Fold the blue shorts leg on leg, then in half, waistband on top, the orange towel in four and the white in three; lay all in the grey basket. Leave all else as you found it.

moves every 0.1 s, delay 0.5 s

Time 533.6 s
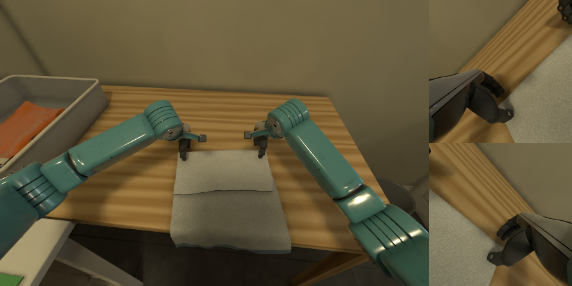C546 R536618357500600493500507600042t515518625i521575625m504575625e574588277 L475618354499600493498493400042t515482624i521425625m504425625e413578293 E506546

hold
L500501500
hold
Rt500501499
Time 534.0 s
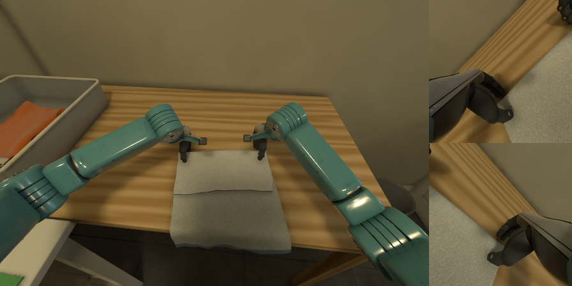C546 R536620357500600493500507600042t515518625i521575625m504575625e574589276 L475620354499600493498493400042t515482624i521425625m504425625e414579293 E506546

Rt500504500i500498500m500497500 Lt500497500i500503500m500503500
R500501499t500506500i500496500m500495500 L500501499t500495500i500505500m500505500
R500501498t500505500i500496500m500495500 Li500505500m500505500
R500501498t500505500i500496500m500495500 L500501498t500495500i500505500m500505500
R500501498t500505500i500496500m500495500 L500501498t500495500i500505500m500505500
Ri500496500m500495500 L500501498i500505500m500505500
R500501498t500505500i500496500m500495500 L499501498t501495500i500506500m500505500
R500501498t500506500i500496500m500495500 L499501498t501495500i500506500m500505500
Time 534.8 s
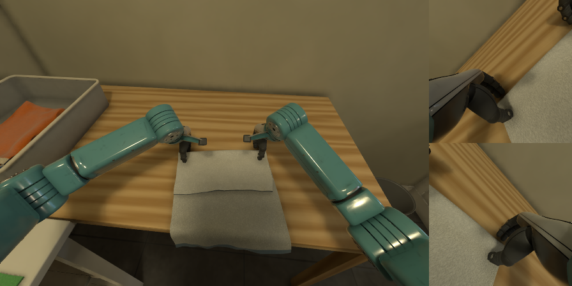C546 R536620356500600493500507600039t515520624i521574625m504573625e574589276 L475620354499600492498492400038t515480624i521427626m504427625e413579293 E506546

R500501498t500506500i500496500m500495500 L500501498t500495500i500506500m500505500
R500502498t500506500i500496500m500495500 Lt500494500i500506500m500505500
R500502498t500506499i500496500m500495500 L500501498t500494500i500506500m500505500
R500502498t500507499i500495500m500495500 Lt500493500i500506500m500506500
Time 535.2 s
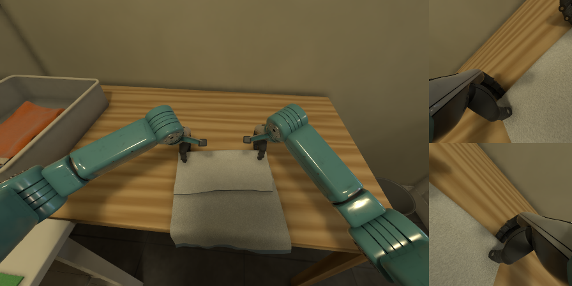C546 R536620356500600493500507600029t515524625i521569625m504567625e574590275 L475620353499600493498493400028t514476625i521433626m504433625e413580293 E506546

R501502498t501507499i500495500m500494499 L499502498t500493499i500507499m500506499
R501502498t501502500i500495500m500494500 L499502498t500497499i500508499m500507499
R500502498i500494500m500494500 L499503498500499500500i500509499m500508499
Ri500494499m500493499 Li500509498
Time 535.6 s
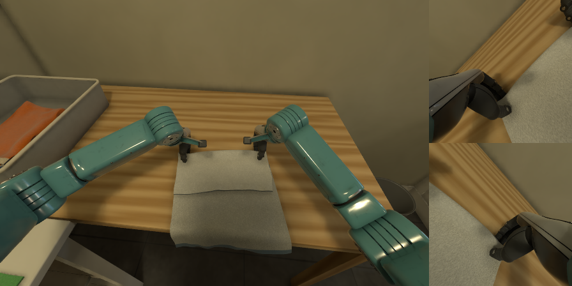C546 R536620355500600493500507600020t515528625i521564625m504561626e575590275 L475620352499600493498493400018t515472625i521440626m504439626e413580292 E506546

Ri500493499m500497498 Li499504498m500508498
Rt500502499i500493499 L500502499500500500500m500509498
Lt500485496i499509497m501506497
Rt500505499 Lt501475492i498515494m501507496
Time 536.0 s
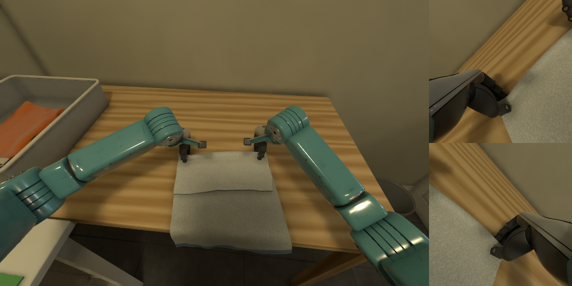C546 R536620354500600494500506600013t515531625i521560626m504557626e575591274 L475619351499600493497493400012t515470625i522444627m504442626e412580292 E506546

Rt501515496i499492497m500495498 Lt502466487i497520490m501509494
Rt502526492i499486494m501492497
Rt503533487i498481490m501489494
Ri498482491m501490495 Lm501509495
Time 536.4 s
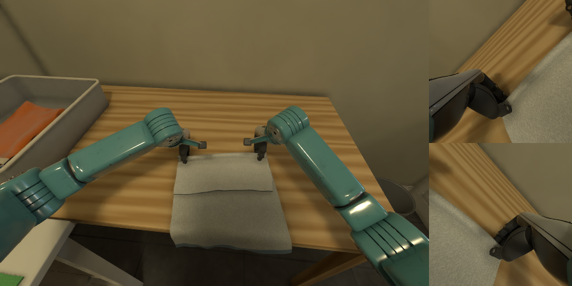C546 R536620354500600494500506600012t515529625i521556626m504555626e575591274 L475620351500600493498493400008t516472625i521450625m504449626e412580292 E506546

Lt502468487i496520490m501510495
hold
Rt502530488
R500500500m500491496 L499499501t502467487
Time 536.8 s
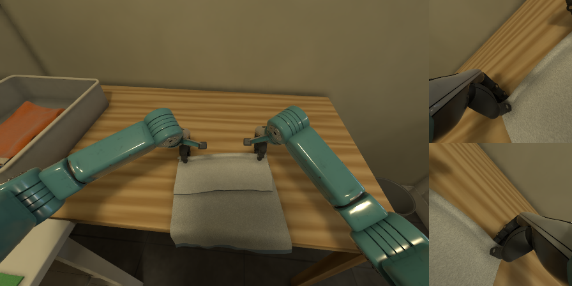C546 R536620354500600494500506600008t516531625i521553625m504554625e575591274 L475620351500600493498493400003t517470625i523452625m504451625e412580292 E506546

R500497500501500500500 L499497501501501500500
R501494501i497482491m500490495 L500494502502501500500m502510495
R501493501502500500500 L500492502502501500500
R501492501t502530487i497481491m501490495 L501492502502501500500
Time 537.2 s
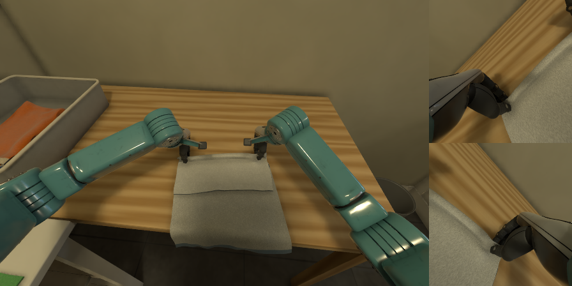C546 R536620353500600493500507600004t517533624i522552625m505552625e575591274 L475620351500600493498493400003t516469625i522452625m503451625e412580292 E506546

R501493500502500500500 L501493502
R502494500502500500500 L502494503502501500500
R503496500502501500500 L503495503502502500500
R504496500502501500500 L504496504502503500500
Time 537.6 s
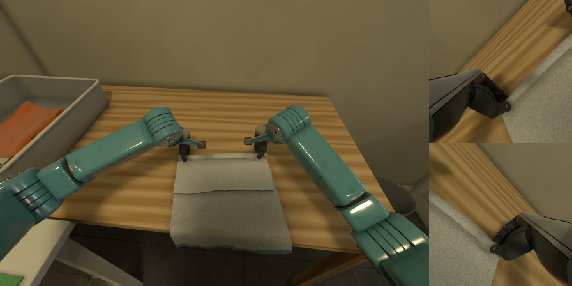C546 R536618353500600494500506600004t517533624i522552625m504552625e575591274 L475618351500600495497495400003t516469625i522451625m502451626e412580292 E506546

R505496500502501500500 L505496506502503500500m503510494
R507496499502501500500 L506497507502503500500
R507497499502502500500 L507497507502503499500
R506497499502502500500 L507497507502503499500
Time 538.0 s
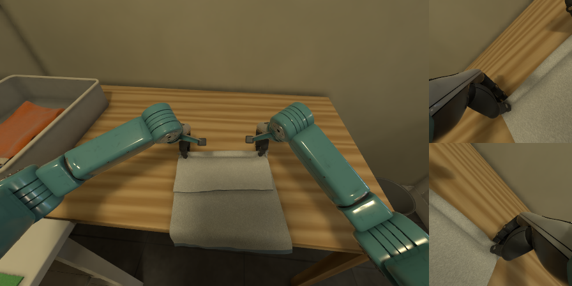C546 R537615354500600498501502600003t517533624i522552625m505551625e576590274 L476615352500600497495497400003t516469625i522451625m502451626e412579292 E506546

R506498499502501500500 L507497507502502500500
R507498499502501500500 L507498506502502500500
R507498500502501500500 L506498506503503500500
R505499500502501500500 L505499505503503500500
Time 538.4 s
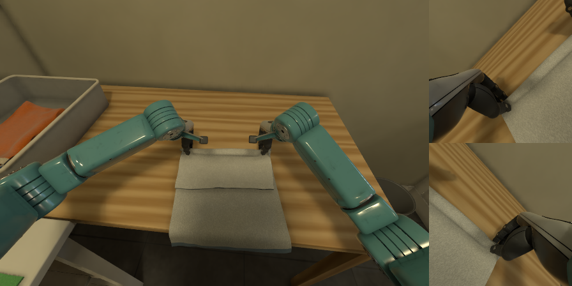C546 R539613353500600500502500600003t517534624i522552625m505551625e578591273 L478613355500600500491500400003t516469625i522451625m502451626e413578293 E506546

R503499499502501500500 L504499504502503500500
Lt502467487
R501500500 L501500501
hold
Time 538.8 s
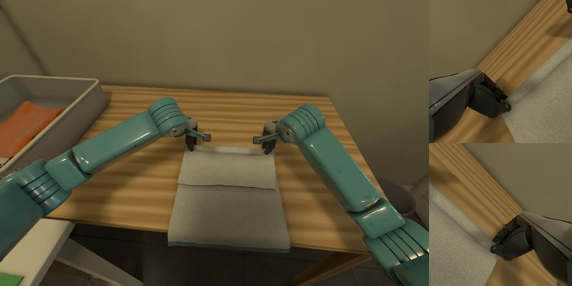C546 R542612353500600503504497600003t517534624i522552625m505551625e580591271 L481612358500600502487503401002t516469625i522451625m502451626e415578294 E506546

hold
hold
hold
hold
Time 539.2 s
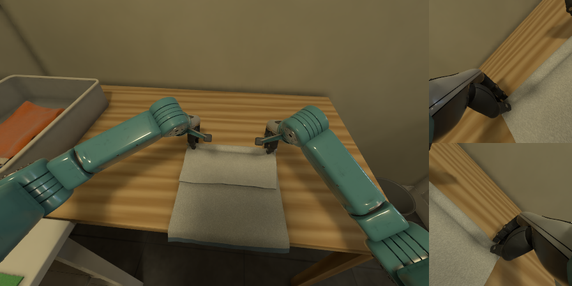C546 R543612353500600506505494600003t517534624i522552625m505551625e581592270 L482612359500600505484505401002t517468625i522451625m502451626e416578295 E506546

hold
R500500501 L500500501 B498500500
R501500503 L500500503 B497500500
R501499505 L500499505 B495500500
R501500507 L501500507 B493500500
R501500509 L501500508 B491500500
R501499510 L501500510 B490500500
R501500511 L501500512e504494505 B489500500
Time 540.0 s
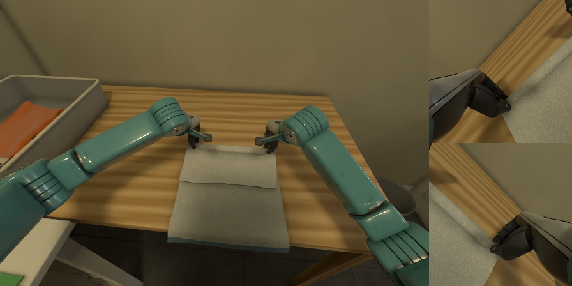C546 R543612353500600505505495600003t517534624i522552625m505551625e581592270 L482612359500600505484505401002t517468625i522451625m502451626e416578295 E506546

R501500513 L501500513 B487500500
R501499514 L501499514 B486500500
R502499514 L501499514 B485500500
R502500515 L501500516 B484500500
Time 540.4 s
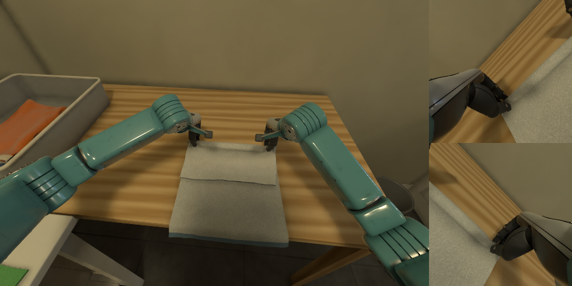C546 R543612357500600505505495600003t517534624i522552625m505551625e580591273 L483612363500600505484505401002t517468625i522451625m502451626e418577296 E506546

R502500516 L502500516 B484500501
R502500516 L501500515 B484500501
R502500516 L502500516 B485500500
R502500515 L501500515 B485500500
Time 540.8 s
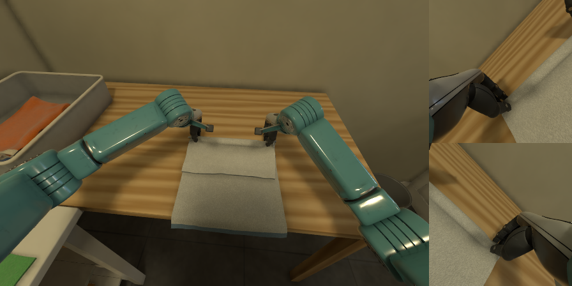C546 R544612362500600505505495600003t517534624i522552625m505551625e578588276 L483612368500600505484505401002t517468625i522451625m502451626e420575299 E506546

R502500514 L502500514 B486500500
R501500513 L501500513 B487500500
R501500512 L501500513 B488500500
R501500511 L501500511 B489500500
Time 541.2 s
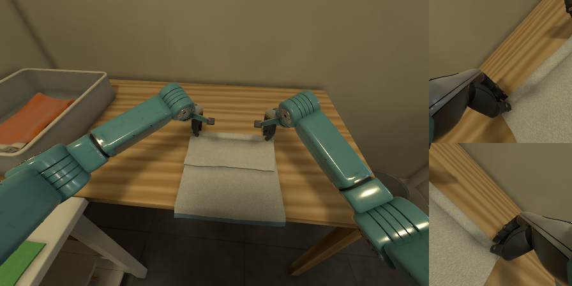C546 R545612369500600505505495600003t517534624i522552625m505551625e576585280 L484612375500600505484505401002t517468625i522451625m502451626e425573301 E506546

R501500509 L501500509 B490500500
R501500508 L500500508 B492500500
R501500506 L500500506 B494500500
R501500504 L501500504
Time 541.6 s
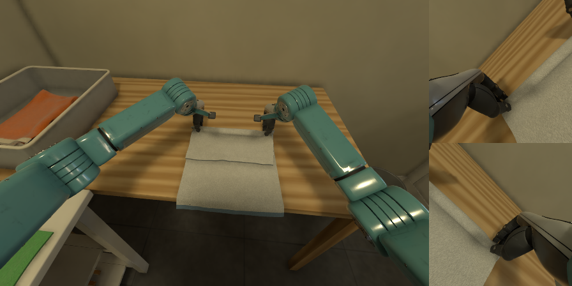C546 R545612375500600505505495600003t517534624i522552625m505551625e573581283 L485612381501600505484505401002t517468625i522451625m502451626e429571302 E506546

R500500502 B499500500
hold
hold
R500495497501500500500 L500495497501500500500
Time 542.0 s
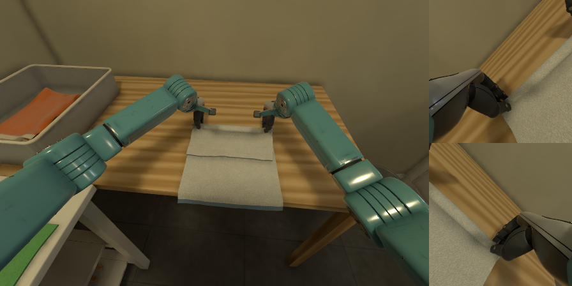C546 R546612379500600505505495600003t517534624i522552625m505551625e571578285 L485612385501600505484505401002t517468625i522451625m502451626e433569303 E506546

R500490493502499500500 L500490494503501499500
R500486489503499500500 L500486490503501499500
R500484487503499500500 L499483488503501500500
R500482486503499499500 L499482487503501500500
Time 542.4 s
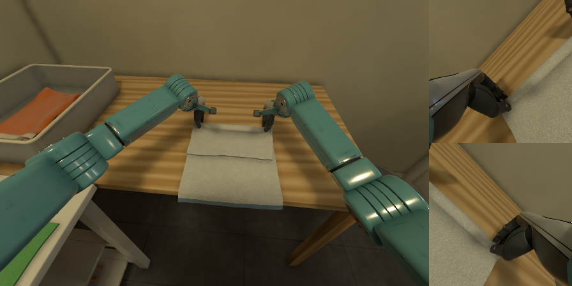C546 R546612379500600505505495600003t517534624i522552625m505551625e570578285 L485612385501600505484505401002t517468625i522451625m502451626e434569303 E506546

R500482486503499499500 L499482487503501499500
R499483485503499500500 L499483486503502499500
R500484485503499500500 L499484485503502499500
R499486484503498500500 L498487484503502499500
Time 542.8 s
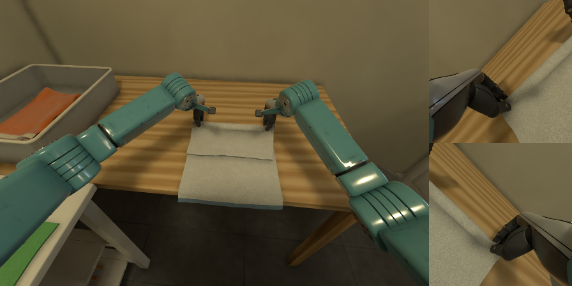C546 R546608376500600509504491600003t517534624i522552625m505551625e573579283 L485608382501600508483508402002t517468625i522450625m502451626e430569302 E506546

R499487483503498500500 L498488484503502499500
R498489482503497500500 L498488482504502500500
R499489481504497500500 L498488481504503499500
R498489479504497500500 L498489479503503499500
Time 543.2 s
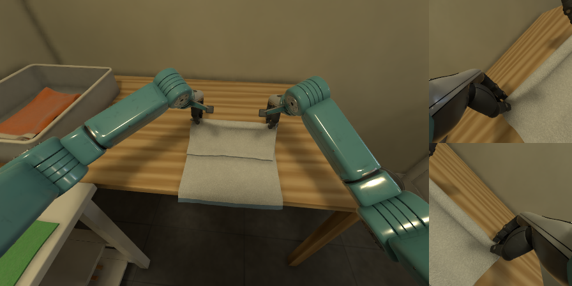C546 R545600370500599514502486599003t517534624i522552625m505551625e577582280 L485600377503599513481513403002t517468625i522450625m502451626e424570301 E506546

R498489479504497500500 L497490479503503499500e484499494
R498490479503497500500 L497490480504503499500
R498491480503498501500 L498491480504503499500
R498493482503498501500t501529488m500490495 L498492481504502499500
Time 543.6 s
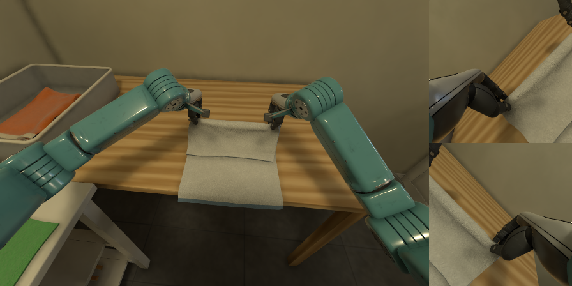C546 R545595363500598519499481598003t517534624i522553626m505551625e581585277 L484595369504598518478519404002t517468625i522450626m502451626e418571299 E506546

R499494484504497500500 L498493483503502499500
R499495486504497500500 L498495486503503499500
R499496489503497500500t501529488 L499497490503503499500
R500498494502498500500i497479491 L499499494
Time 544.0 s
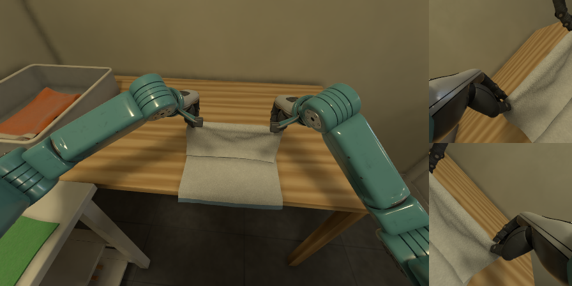C546 R544590354499597524495476597003t517534624i522553626m505551625e585588272 L483590361507597524474525407002t517468625i522450626m502451626e411572296 E506546

L500499498501501500500
Rt501530487 L500500500
Ri497479490m501489494
hold
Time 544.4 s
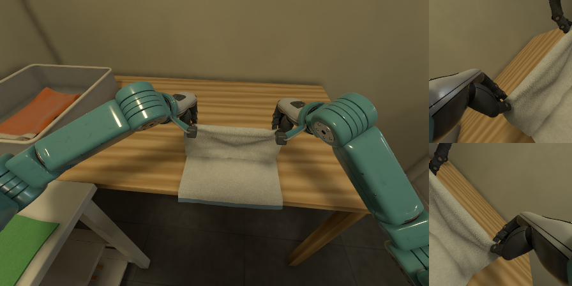C546 R543588348497595530491470595003t517535624i522553626m504551625e588591268 L482588354509595528471530409002t517467625i522450626m502451626e406573293 E506546

hold
hold
hold
R500504497501500500500 L499504497502500500500
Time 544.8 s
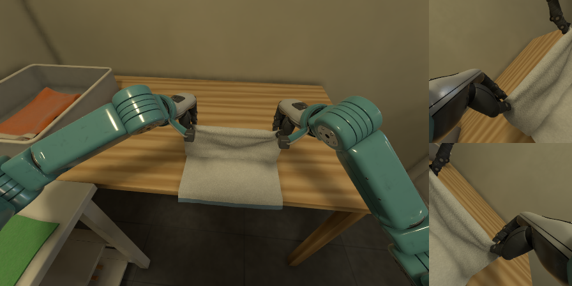C546 R543587347497595531490469595002t518534625i522552626m504551625e589591267 L482587353510595530470531410002t517467625i522450626m502451626e405573292 E506546

R500508494503500500500 L499508495503500499500
R500511492504500500500 L498511492503500499500
R500511491504500500500 L498511491504500499500
R500511490504500501500e508508483 L498511490504500499500
R500511489505500501500 L498511489505500498500
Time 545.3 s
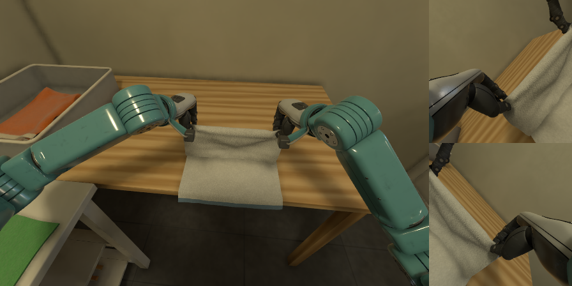C546 R543587347497595531490469594002t517534625i521552626m506551625e589591267 L482588353510595530470531410002t517467625i522450626m502451626e405573292 E506546

R500511488505500501500 L498510488505500498500
R499510488505499500500 L498510488505501498500
R499510488505499500500 L499510488505501498500
R499510487506500500500 L499511487505501499500e491507488
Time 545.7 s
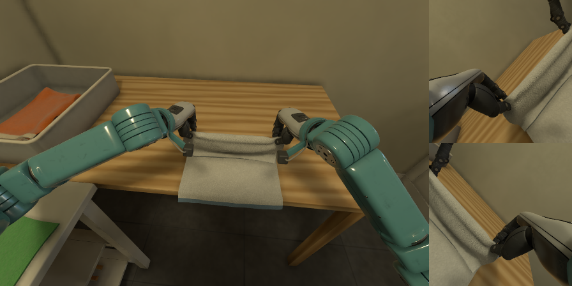C546 R543592343496593537490463592002t517534625i521552626m506551625e591596259 L482593350511593535471537412002t517467625i522450626m502451626e402577288 E506546

R499510486506500501500 L498511487505500499500e491506488
R499511486505499501500 L498511486505500498500
R499512486505499501500 L498511486506501498500
R499512485506499501500 L498511485506501498500m503511494
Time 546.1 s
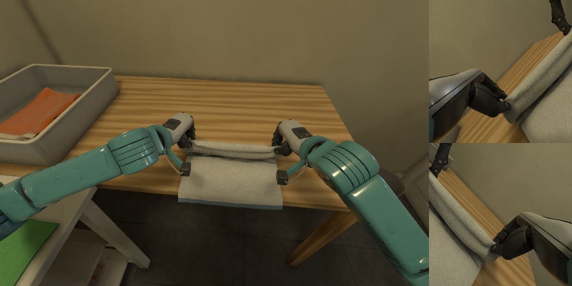C546 R542596339495590543490457590002t517534624i521552626m506551625e593598253 L481596346514590541471543415002t517467625i522449626m502451626e399580284 E506546

R499512484506499501500 L498512484506501498500
R499512484506499500500 L498513484505502498500
R499512484506499500500 L498513484505502498500
R499513484506499501500 L498512484506501498500
